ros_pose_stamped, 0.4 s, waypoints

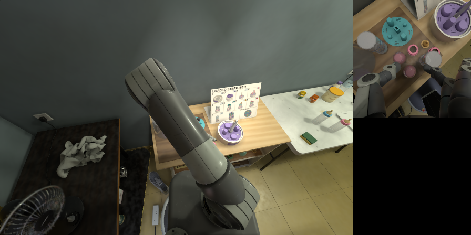R 467 34 171, 36 -26 -90, -52 -85 4, 57, tips 0 -41 176, 30 122 159, 0 39 178, -30 124 157. Camera 11 159 1035, 57 1 -82, 1 -100 0
pose: {position: {x: 0.4670, y: 0.0343, z: 0.1713}, orientation: {x: 0.939, y: -0.259, z: 0.211, w: 0.079}}
gripper: {position: 0.0572}
thumb: {thumb_x: 0.0000, thumb_y: -0.0411, thumb_z: 0.1756}
index: {index_x: 0.0303, index_y: 0.1224, index_z: 0.1591}
middle: {middle_x: 0.0000, middle_y: 0.0393, middle_z: 0.1779}
ring: {ring_x: -0.0303, ring_y: 0.1244, ring_z: 0.1573}

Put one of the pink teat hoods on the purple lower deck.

pose: {position: {x: 0.4431, y: 0.0516, z: 0.1036}, orientation: {x: 0.923, y: -0.309, z: 0.212, w: 0.083}}
gripper: {position: 0.0576}
thumb: {thumb_x: 0.0000, thumb_y: -0.0411, thumb_z: 0.1757}
index: {index_x: 0.0303, index_y: 0.1254, index_z: 0.1562}
middle: {middle_x: 0.0000, middle_y: 0.0388, middle_z: 0.1779}
ring: {ring_x: -0.0303, ring_y: 0.1238, ring_z: 0.1577}
